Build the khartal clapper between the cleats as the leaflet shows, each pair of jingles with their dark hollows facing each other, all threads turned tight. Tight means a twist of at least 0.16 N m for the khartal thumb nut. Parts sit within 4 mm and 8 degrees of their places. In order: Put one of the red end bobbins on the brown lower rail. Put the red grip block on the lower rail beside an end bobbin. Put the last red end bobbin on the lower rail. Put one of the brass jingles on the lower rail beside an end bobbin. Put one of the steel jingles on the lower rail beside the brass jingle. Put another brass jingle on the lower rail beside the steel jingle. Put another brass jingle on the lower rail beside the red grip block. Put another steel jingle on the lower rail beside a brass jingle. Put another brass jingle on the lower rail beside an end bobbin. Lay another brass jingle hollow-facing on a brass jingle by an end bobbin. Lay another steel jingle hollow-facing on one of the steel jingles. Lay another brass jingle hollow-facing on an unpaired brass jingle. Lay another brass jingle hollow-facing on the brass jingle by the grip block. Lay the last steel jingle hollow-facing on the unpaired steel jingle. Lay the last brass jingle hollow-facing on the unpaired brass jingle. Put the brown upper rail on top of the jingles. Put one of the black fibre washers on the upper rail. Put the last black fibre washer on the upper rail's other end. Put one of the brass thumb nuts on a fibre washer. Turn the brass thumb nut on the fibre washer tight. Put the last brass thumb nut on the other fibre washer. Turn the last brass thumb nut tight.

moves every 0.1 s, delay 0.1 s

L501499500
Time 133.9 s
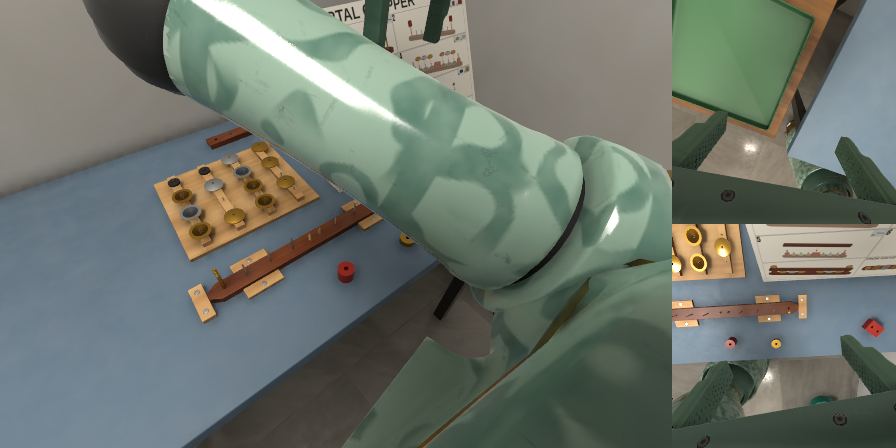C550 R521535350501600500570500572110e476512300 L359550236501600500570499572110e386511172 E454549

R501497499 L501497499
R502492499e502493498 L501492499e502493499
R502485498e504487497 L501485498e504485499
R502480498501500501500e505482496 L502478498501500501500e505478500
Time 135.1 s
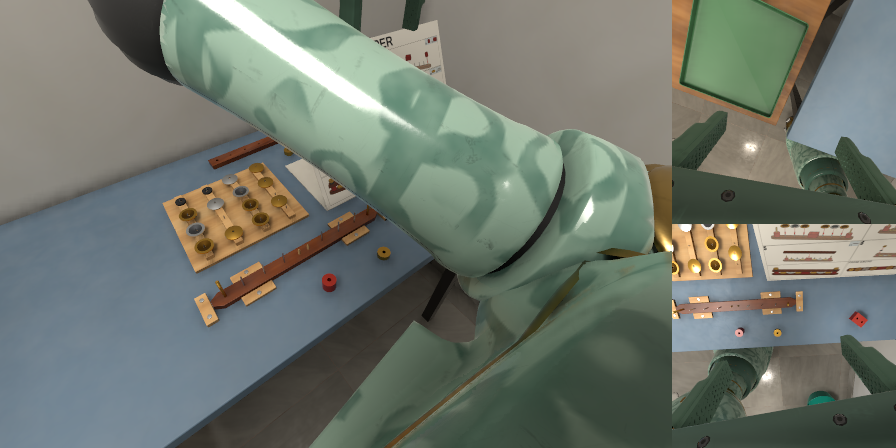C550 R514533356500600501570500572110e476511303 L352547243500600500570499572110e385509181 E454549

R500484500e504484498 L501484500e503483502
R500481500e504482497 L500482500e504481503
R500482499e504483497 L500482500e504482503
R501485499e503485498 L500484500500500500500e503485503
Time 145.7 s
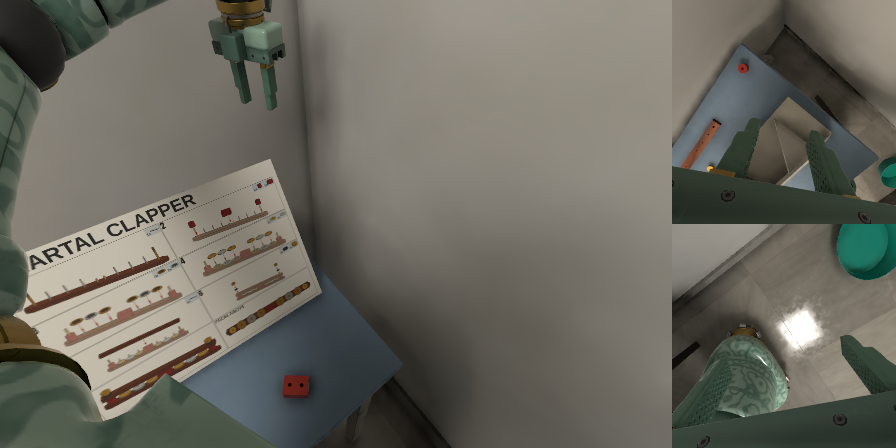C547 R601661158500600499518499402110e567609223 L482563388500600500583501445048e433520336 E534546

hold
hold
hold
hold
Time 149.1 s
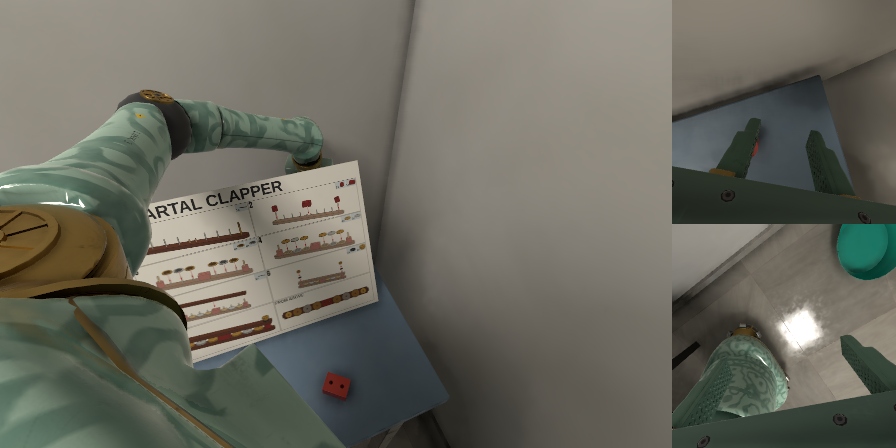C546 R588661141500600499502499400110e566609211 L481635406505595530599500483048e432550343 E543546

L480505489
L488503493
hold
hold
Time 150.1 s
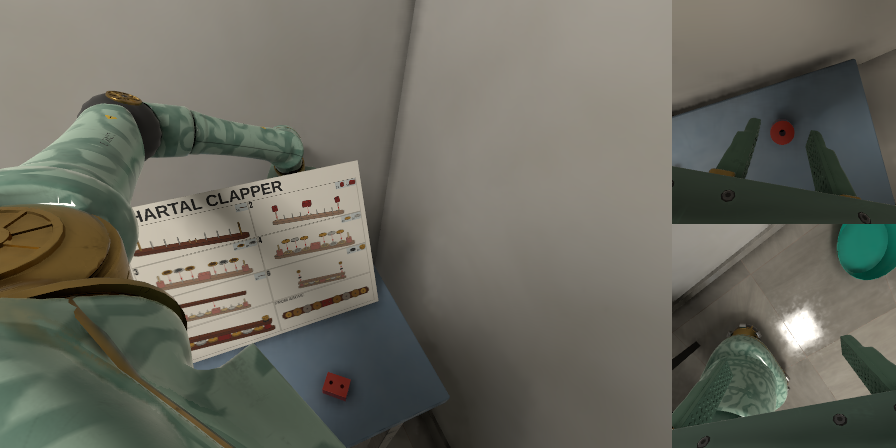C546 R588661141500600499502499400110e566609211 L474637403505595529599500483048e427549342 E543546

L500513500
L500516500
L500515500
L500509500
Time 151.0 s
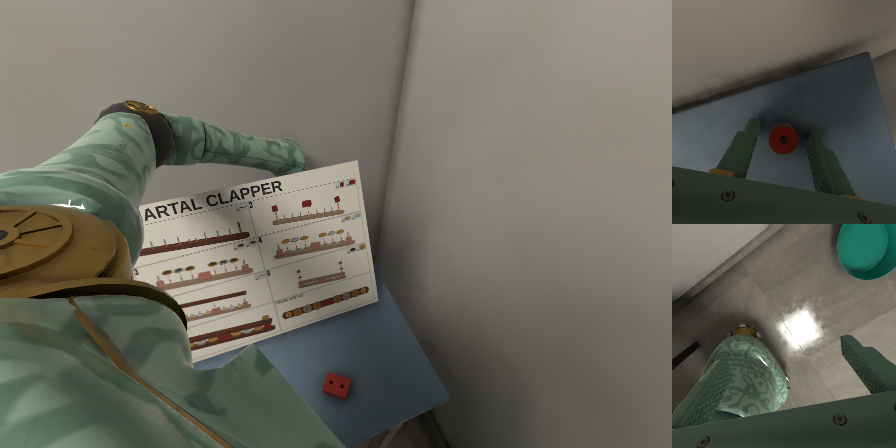C546 R588661141500600499502499400110e566609211 L474644403505595529599500483048e430553342 E543546

L500499499500500500460
L500500499500500500476
L500500500
hold
hold
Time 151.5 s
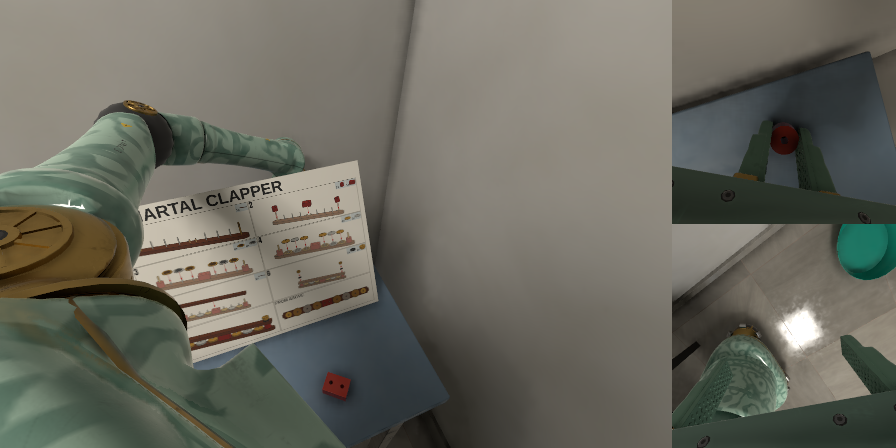C546 R588661141500600499502499400110e566609211 L474644403505596529599500483024e430553342 E543546

hold
L500486500e497491501
L500473499
L501463497499502500500
L504459496499505500500
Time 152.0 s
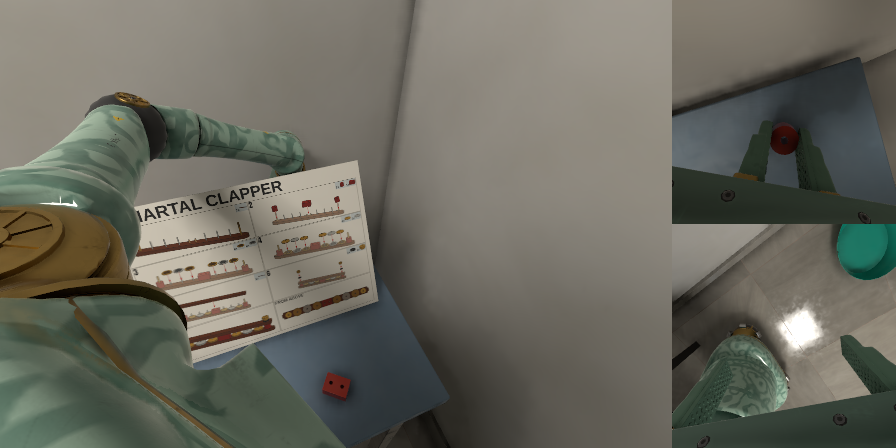C546 R588661141500600499502499400110e566609211 L474636403505595529599500483024e426548342 E543546

L507455495498509500500
L510452493497514501500
L511450493497516501500
L511449492498517501500
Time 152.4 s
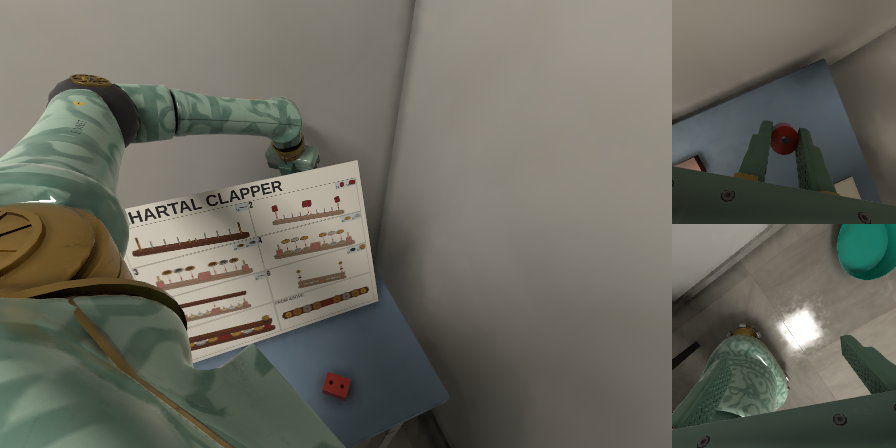C546 R588661141500600499502499400110e566609211 L478616400509596526594500467024e421542340 E543546

L512450488499517501500
L513452484500516500500
L514454480500515500500
L516456476500515500500
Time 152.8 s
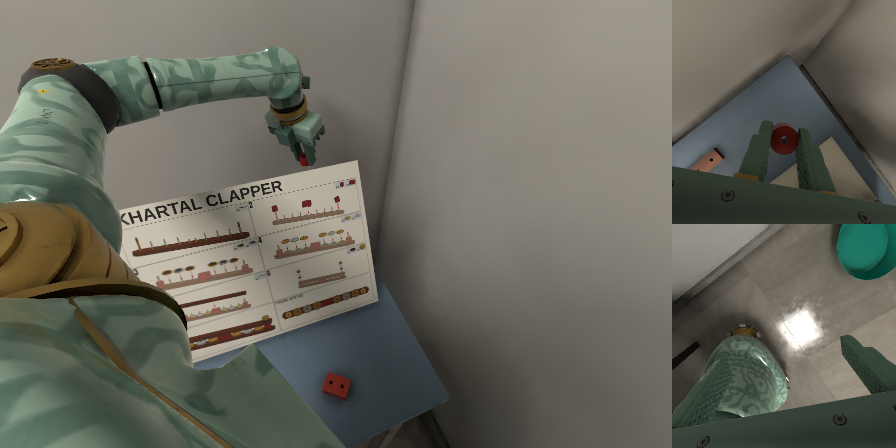C546 R588661141500600499502499400110e566609211 L483595395515596523584500445024e417538338 E543546

L517457473500515499500
L517458471500515499500
Re501500500 L517459470500515499500e501487500
L517460471501515499500
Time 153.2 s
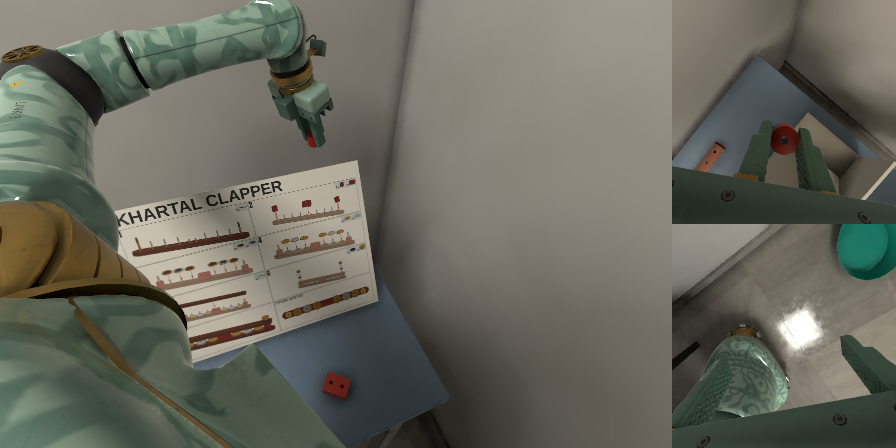C546 R588661141500600499502499400110e566609211 L490577383520596520570500428024e416533337 E543546

L515466475500513500500
L512474480500510500500
L507485489500506500500
L502495496
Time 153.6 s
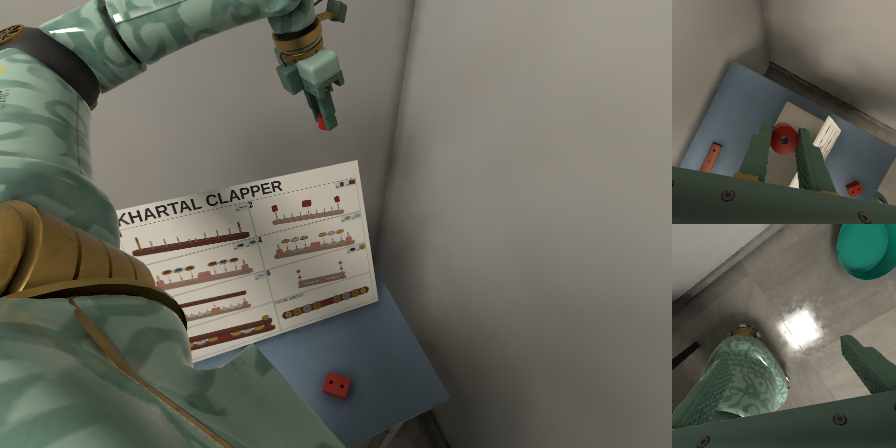C546 R588661141500600499502499400110e566609211 L495563374524595517557500418024e418530338 E543546

hold
hold
B498499503
B491498513
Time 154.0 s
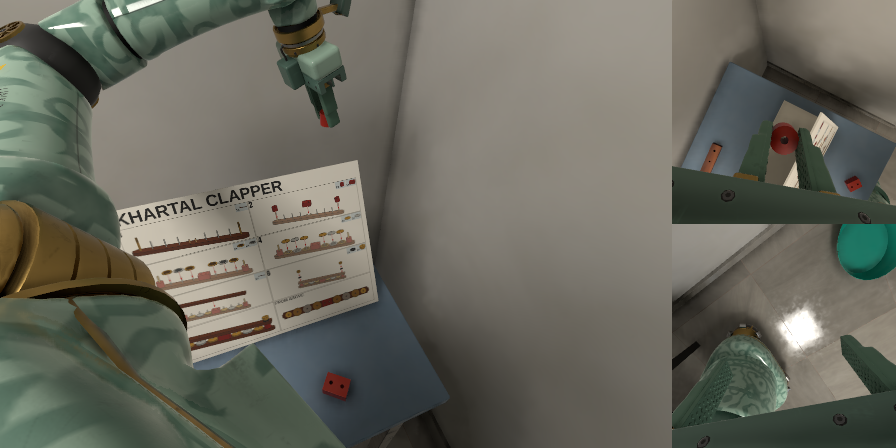C546 R588661141500600499502499400110e566609211 L496563373524596517556500417024e418530337 E543546

B482496528
L497498497500500499500 B473493542
B466490553
B460488562
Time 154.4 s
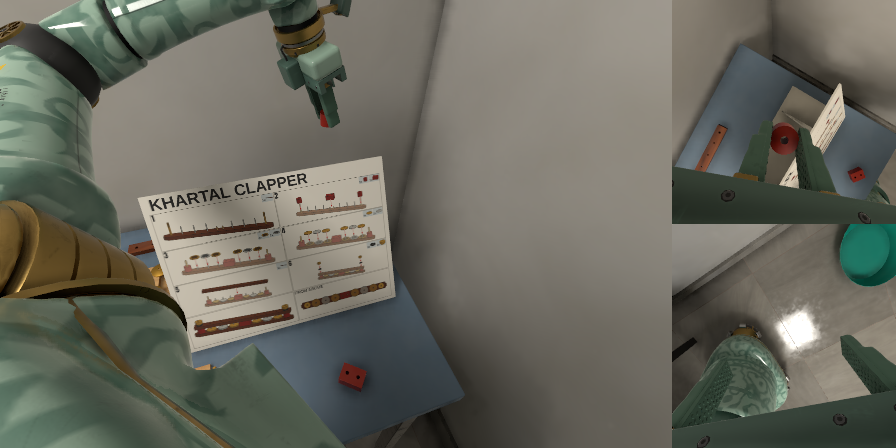C546 R588661141500600499502499400110e565609211 L496563373524596516556500417024e414530334 E543546

B456487569
B454486572
B454486572
B457487568
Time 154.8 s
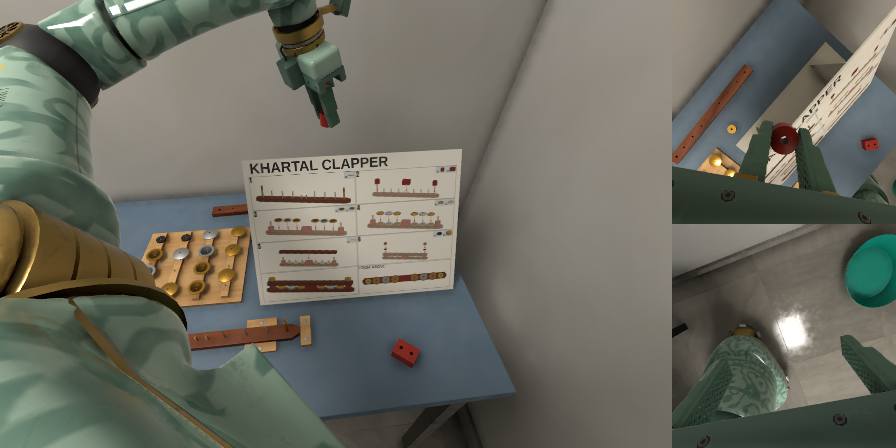C546 R588661141500600499502499400110e565609211 L496563373525596516556500417024e414530334 E543546

B461489560
B467491551
B475493538
B485496523
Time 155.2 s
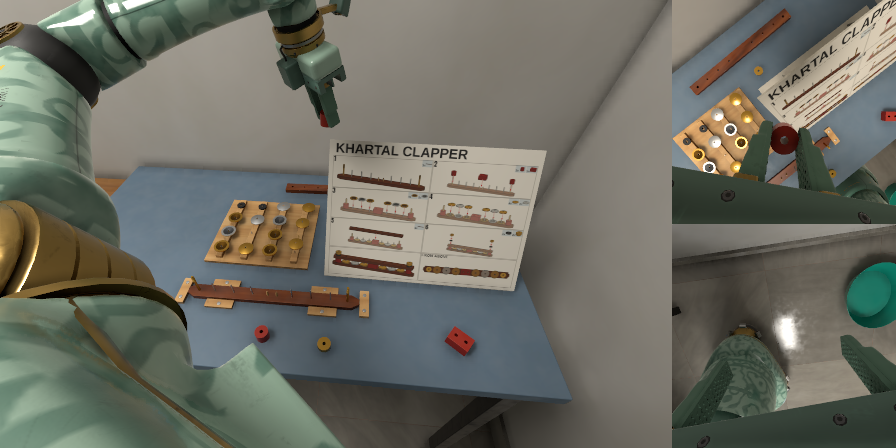C546 R588661142500600499502499400110e566609212 L496563373525595516556500417024e417530337 E543546

B494499510
hold
hold
hold
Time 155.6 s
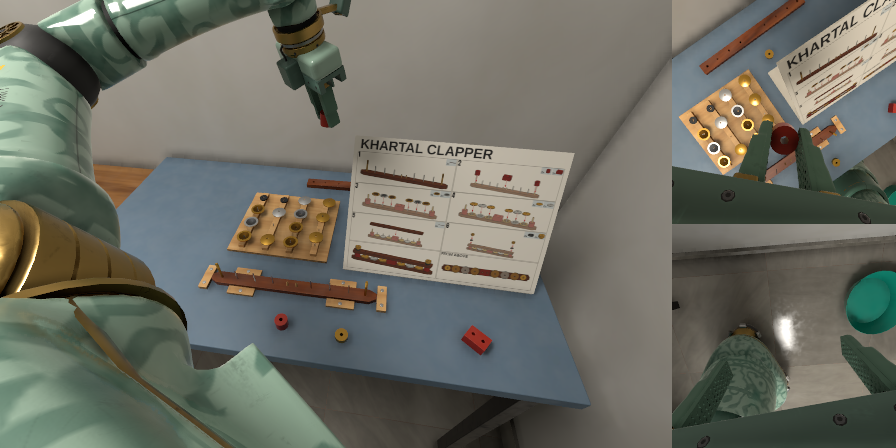C546 R588661141500600499502499400110e566609211 L496563373524596516556500417024e418530338 E543546

L500501497500501500500
L504511492500504500500
L508523485500508500500
L511533477500512500500
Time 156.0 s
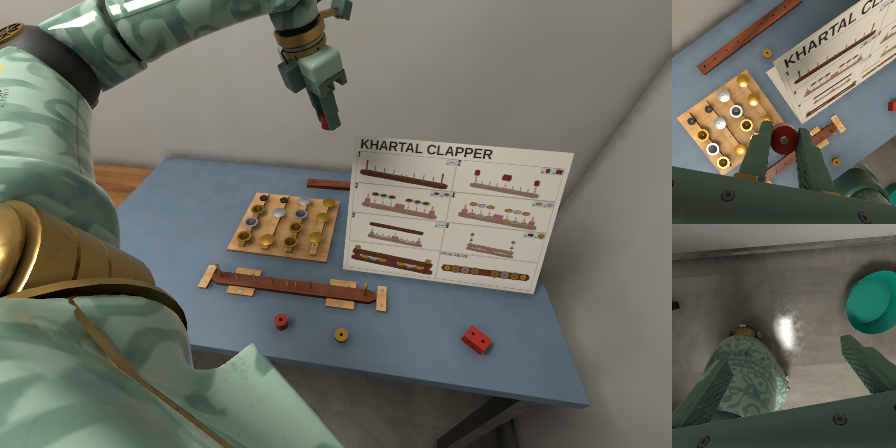C546 R588661141500600499502499400110e566609211 L497566371525596515552500415024e417532338 E543546

L512538472500515500500
L513541471500516500500
L513542471500516500500
L514542470500516500500
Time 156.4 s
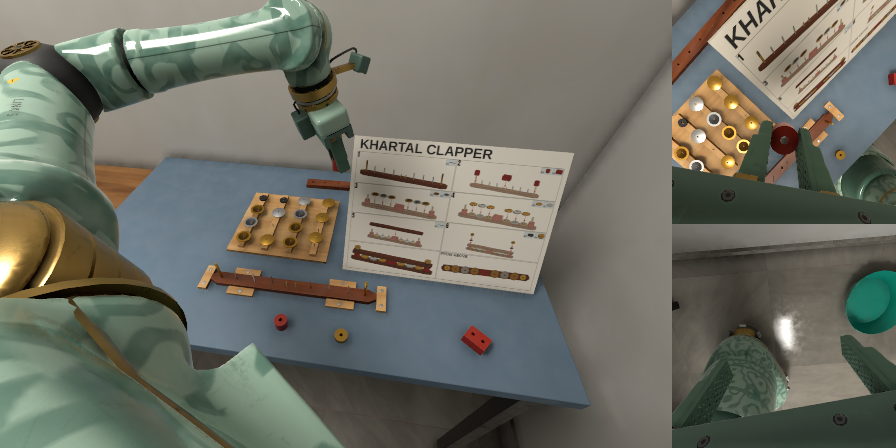C546 R588661141500600499502499400110e566609211 L502583359527596510532500405024e417536338 E543546

L514541470500516499500
L513541471500515499500
L513542471500515500500
L513541471500516500500e516510507
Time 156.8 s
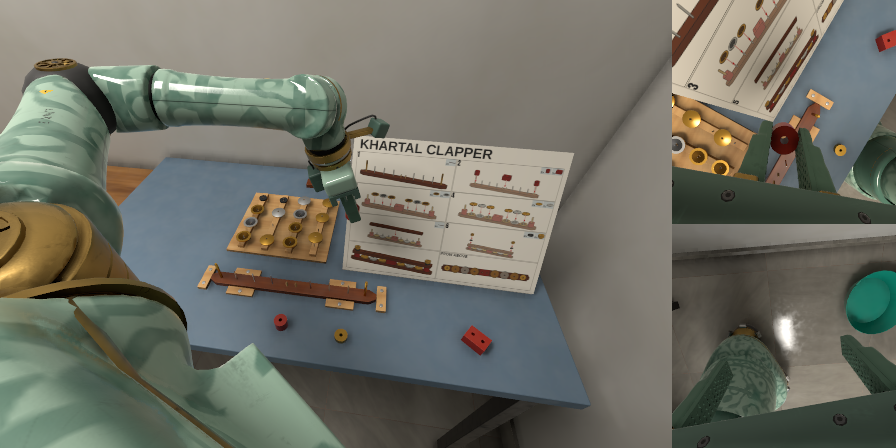C546 R588661141500600499502499400110e566609211 L508602346529596503510500400024e421541340 E543546

L513540471500516500500
L511534475500513500500
L509527480500510499500
L505515489
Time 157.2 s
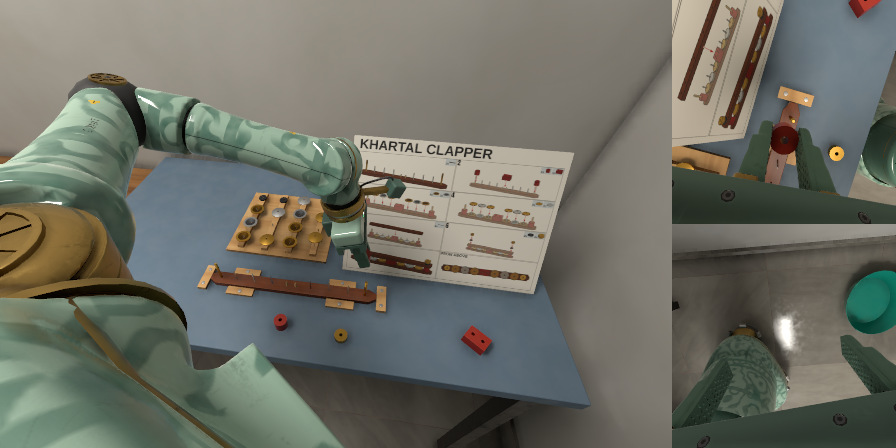C546 R588661141500600499502499400110e566609211 L513618335529596497488500401024e429546343 E543546

L501505497500502500500
hold
hold
hold
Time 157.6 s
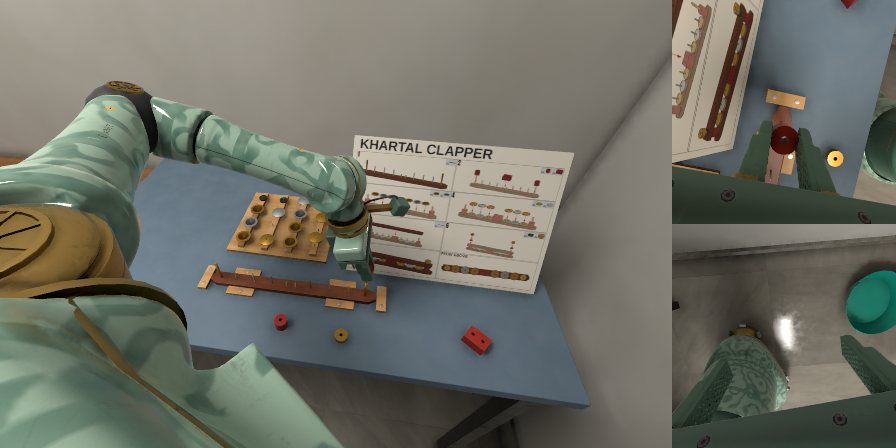C546 R588661141500600499502499400110e566609211 L514620333529596496485500401024e429547343 E543546

hold
L499499499
hold
hold
L499500500
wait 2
L501505499
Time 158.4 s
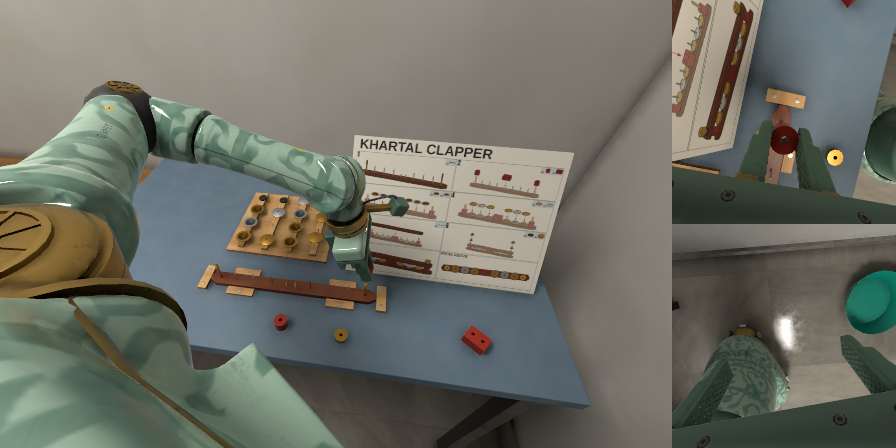C546 R588661141500600499502499400110e566609211 L514620333529596496485500401024e429547343 E543546

L501511499
L501513499
L501511500
L500510500
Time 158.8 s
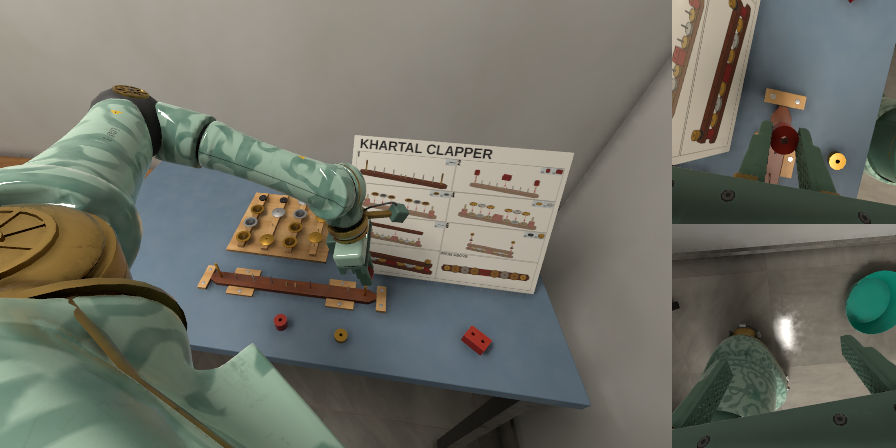C546 R588661141500600499502499400110e566609211 L514625332529596495485500401024e430549343 E543546

L500509500
L500510500
L500512499
L500516500
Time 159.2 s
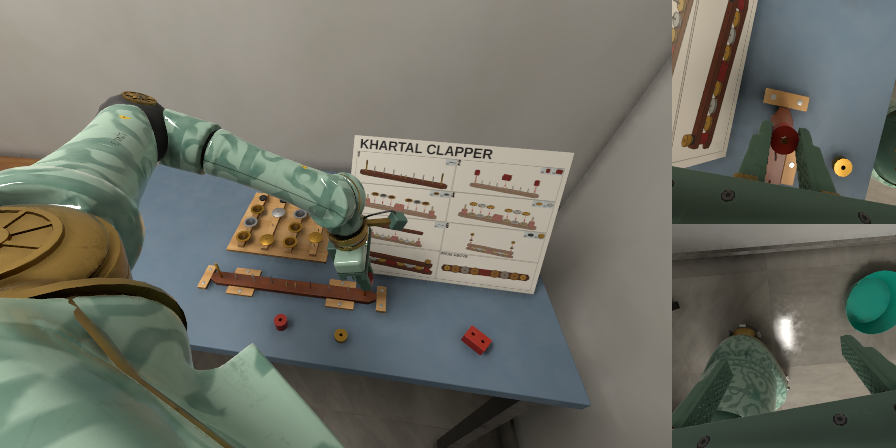C546 R588661141500600499502499400110e566609211 L514630333529596495485500401024e432551343 E543546

L500521500
L500522500
L499520499
L499511500
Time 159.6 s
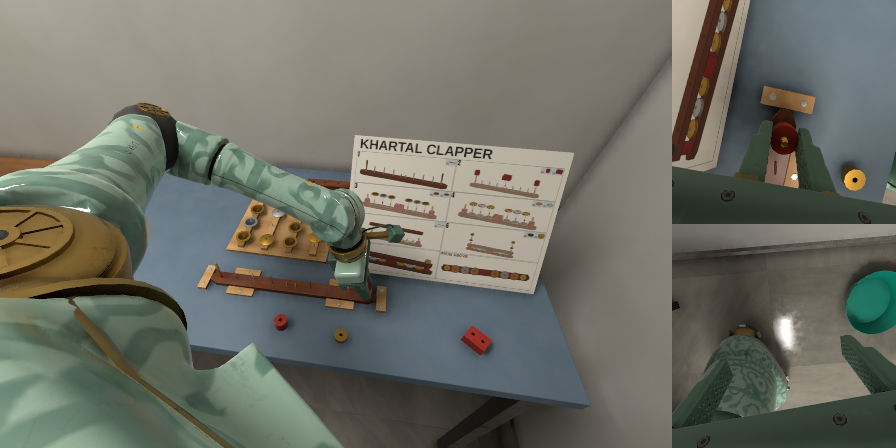C546 R588661141500600499502499400110e566609211 L514638332529596495485500401024e434555343 E543546

hold
L500500500
hold
L500500500500500500524
hold
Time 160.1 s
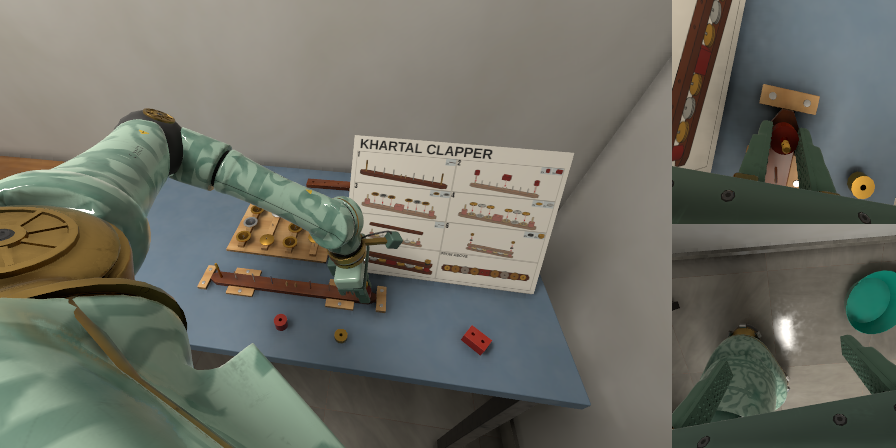C546 R588661141500600499502499400110e566609211 L514640333529596496485500401024e434556343 E543546

hold
hold
hold
hold
L500488500
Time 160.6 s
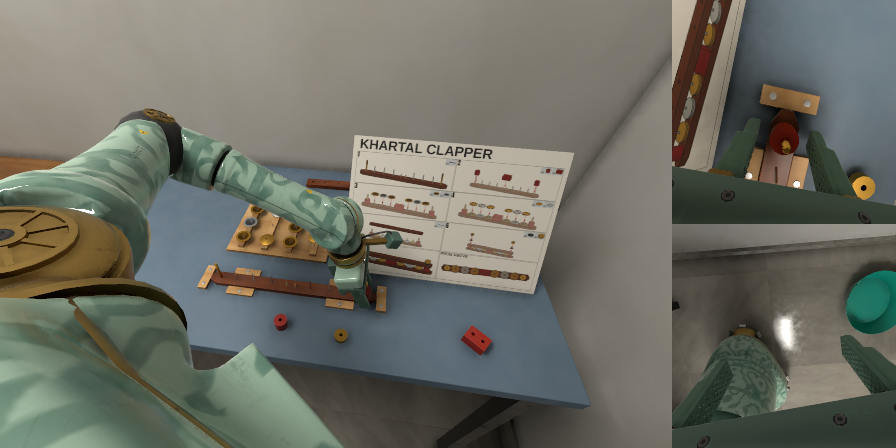C546 R588661141500600499502499400110e566609211 L514640333529596496485500401048e434556343 E543546

L500475499500500500503
L501467499
L506467496500502501500
L520479490501507504500e525490508
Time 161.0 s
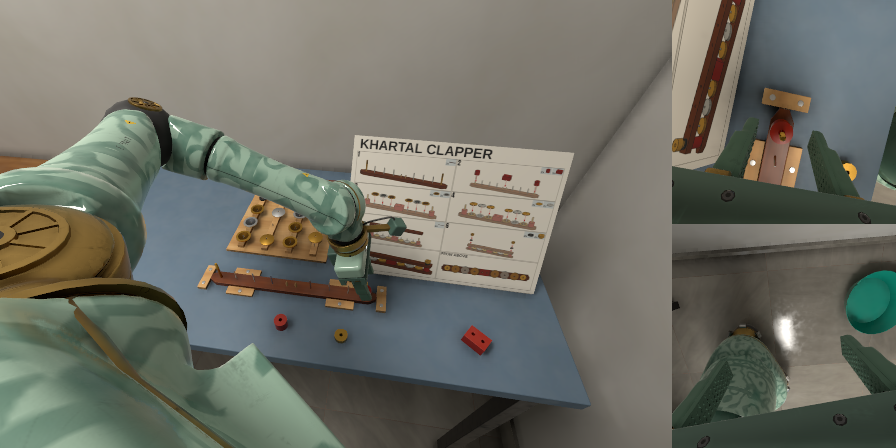C546 R588661141500600499502499400110e566609211 L515628332529596495484500401051e432551343 E543546

L534494483502513506500
L541502480502515507500
L541505479502515507500
L541506479503516506500
